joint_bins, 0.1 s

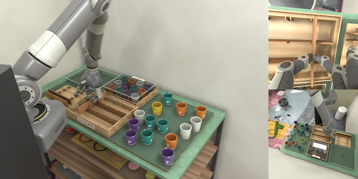R joints 45 49 43 118 -57 38 -44, 519 -31 90, 1 14 -99, 43 89 13, 0, tips 0 -12 175, 30 103 173, 0 10 177, -30 103 173. Torso joints 848. Base. Camera -530 -535 835, 83 21 -52, 22 -98 -5

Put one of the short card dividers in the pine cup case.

127 129 127 127 127 127 129 0 128 128 128 128 128 128 128 128 128 128 128 128 128 128 128 128
